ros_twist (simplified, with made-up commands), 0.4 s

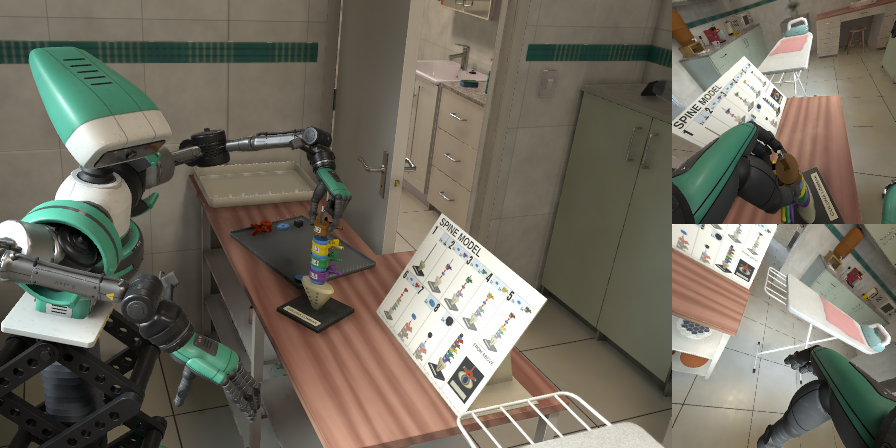R 370 -456 227, 0 0 -100, 100 0 0, 96, tips 15 -12 123, 21 106 124, 4 106 125, -13 107 122, -28 104 102. L 539 195 255, -24 -29 -93, -77 64 0, 25, tips 15 -19 124, 15 -74 125, 7 -45 63, -10 -43 56, -22 -42 51. Base. Camera 495 -1347 958, 5 91 -41, 100 -2 7

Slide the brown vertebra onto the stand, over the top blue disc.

right_twist: {linear: {x: 0.000, y: 0.000, z: 0.000}, angular: {x: 0.00, y: 0.00, z: 0.00}}
right_gripper: {position: 0.096}
right_thumb: {thumb_x: 0.000, thumb_y: 0.000, thumb_z: 0.000}
right_index: {index_x: 0.000, index_y: 0.000, index_z: 0.000}
right_middle: {middle_x: 0.000, middle_y: 0.000, middle_z: 0.000}
right_ring: {ring_x: 0.000, ring_y: 0.000, ring_z: 0.000}
right_little: {little_x: 0.000, little_y: 0.000, little_z: 0.000}
left_twist: {linear: {x: 0.000, y: -0.002, z: -0.034}, angular: {x: 0.00, y: 0.00, z: 0.00}}
left_gripper: {position: 0.012}
left_thumb: {thumb_x: -0.003, thumb_y: 0.040, thumb_z: 0.009}
left_index: {index_x: -0.005, index_y: -0.040, index_z: 0.009}
left_middle: {middle_x: 0.000, middle_y: 0.000, middle_z: 0.000}
left_ring: {ring_x: 0.000, ring_y: 0.000, ring_z: 0.000}
left_little: {little_x: 0.000, little_y: 0.000, little_z: 0.000}
cmd_vel: {linear: {x: 0.000, y: 0.000}, angular: {z: 0.000}}
